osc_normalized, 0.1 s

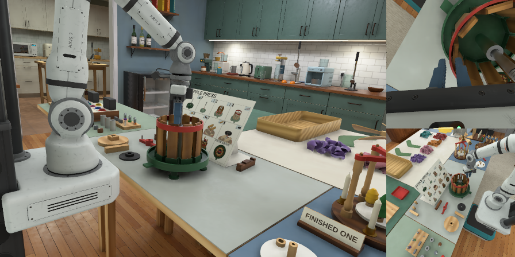R 380 -88 212, -4 -2 -100, 70 72 -5, 16. Base. Camera -151 -797 428, 63 73 -26, 77 -63 7

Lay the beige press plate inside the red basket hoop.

[-0.014, 0.039, 0.035, -0.001, 0.002, 0.028, 0.71, 0.000, 0.000, 0.000]
